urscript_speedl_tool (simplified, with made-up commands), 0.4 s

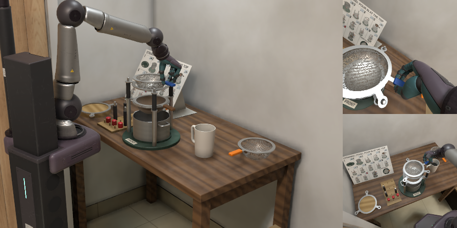R -12 634 2000, -12 99 4, 77 7 63, 16, tips 15 32 124, 24 63 125, 6 63 124, -10 43 56, -22 42 51. Base. Camera 937, 0 36 93, 100 -1 0

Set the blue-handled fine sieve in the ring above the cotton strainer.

speedl(in_tool([-0.009, 0.002, 0.040, -0.05, 0.05, 0.01]), a=5)
rq_move(251)
set_thumb([0.000, 0.000, 0.000])
set_index([0.000, 0.000, 0.000])
set_middle([0.000, 0.000, 0.000])
set_ring([0.000, 0.000, 0.000])
set_little([0.000, 0.000, 0.000])
set_base([0.000, 0.000, 0.000])
